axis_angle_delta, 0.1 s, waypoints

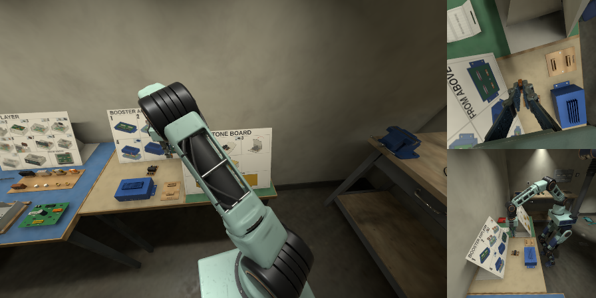R 591 259 113, -1 0 -100, -99 16 1, 8. Base. Head -14 44. Camera 0 115 665, 70 -18 -69, -24 -97 0

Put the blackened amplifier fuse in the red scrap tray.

position: 2.7 -0.7 0.5; rotation: 0.44 -0.66 0.61 0.8; gripper: 0.0
base: 0.0 0.0 0.0
head: -0.1 -0.1
